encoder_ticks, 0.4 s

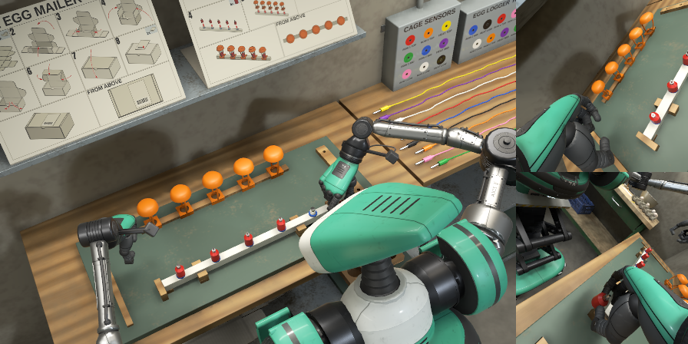R joints 131 58 -107 107 137 -73 -68, 464 -139 81, 0 1 -100, -34 94 1, 7, tips 18 30 107, 18 62 109, 7 43 64, -10 41 57, -21 41 52. L joints 150 83 -107 99 104 -77 -8, 534 389 181, 0 1 -100, -90 44 1, 17, tips 17 -25 106, 17 -70 108, 6 -44 74, -10 -40 66, -21 -39 59. Torso joints 111. Base. Camera -423 447 1306, 65 -27 -71, -46 -88 -9
3542,2707,836,3261,3603,1213,1269,7,18,30,107,18,62,109,7,43,64,-10,41,57,-21,41,52,3751,2995,832,3178,3232,1175,1953,17,17,-25,106,17,-70,108,6,-44,74,-10,-40,66,-21,-39,59,111,0,0,2048

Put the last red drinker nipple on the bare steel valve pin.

3489,2454,888,3036,3656,949,905,0,18,37,103,19,51,103,7,44,63,-11,42,57,-21,42,51,3751,2995,831,3177,3232,1176,1952,17,17,-25,106,17,-70,108,6,-44,74,-10,-41,65,-21,-39,59,111,0,0,2048
